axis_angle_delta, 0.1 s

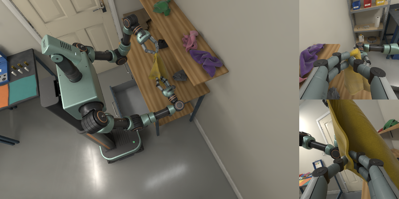R 510 6 1132, -23 94 24, 90 30 -33, 0, tips 0 -10 147, 12 6 148, -12 7 148. L 519 79 1329, 34 -83 -44, -93 -24 -26, 0, tips 0 6 145, 12 -6 146, -12 -7 146. Base. Camera 277 -608 2148, 10 43 -90, 93 -35 -6

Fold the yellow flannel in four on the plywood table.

right thumb: 0.0 1.6 -0.8; index: 0.0 -1.4 -0.5; middle: 0.0 -1.0 -0.6
left position: 0.0 0.0 0.0; thumb: 0.0 -2.2 -1.3; index: 0.0 1.7 -0.9; middle: 0.0 1.7 -0.9
base: 0.0 0.0 0.0
